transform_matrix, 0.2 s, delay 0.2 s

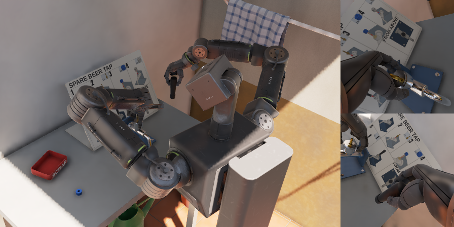R 535 -235 220, 0 0 -100, 79 61 0, 21, tips 14 23 104, 21 56 105, 5 55 105, -8 36 47, -18 35 43. L 503 -28 122, -1 1 -100, -93 38 1, 42, tips 12 -11 104, 20 -66 105, 5 -65 105, -8 -35 50, -18 -33 45. Base. Camera -521 727 1130, 59 -54 -60, -63 -77 6
right matrix: -0.607 0.795 0.001 0.535 0.795 0.607 0.001 -0.235 0.001 0.001 -1.000 0.220; gripper: 0.021; thumb: 0.014 0.023 0.104; index: 0.021 0.056 0.105; middle: 0.005 0.055 0.105; ring: -0.008 0.036 0.047; little: -0.018 0.035 0.043
left matrix: -0.378 -0.926 -0.007 0.503 -0.926 0.378 0.013 -0.028 -0.009 0.012 -1.000 0.122; gripper: 0.042; thumb: 0.012 -0.011 0.104; index: 0.020 -0.066 0.105; middle: 0.005 -0.065 0.105; ring: -0.008 -0.035 0.050; little: -0.018 -0.033 0.045
base: 0.000 0.000 0.000

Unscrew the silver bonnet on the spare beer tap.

right matrix: -0.607 0.795 0.001 0.534 0.795 0.607 0.002 -0.236 0.001 0.002 -1.000 0.221; gripper: 0.005; thumb: 0.015 0.035 0.101; index: 0.019 0.050 0.104; middle: 0.005 0.049 0.103; ring: -0.008 0.036 0.048
left matrix: -0.958 -0.288 0.001 0.503 -0.288 0.958 0.007 -0.029 -0.003 0.007 -1.000 0.124; gripper: 0.041; thumb: 0.013 -0.012 0.104; index: 0.020 -0.065 0.105; middle: 0.005 -0.066 0.105; ring: -0.008 -0.034 0.055; little: -0.018 -0.033 0.047
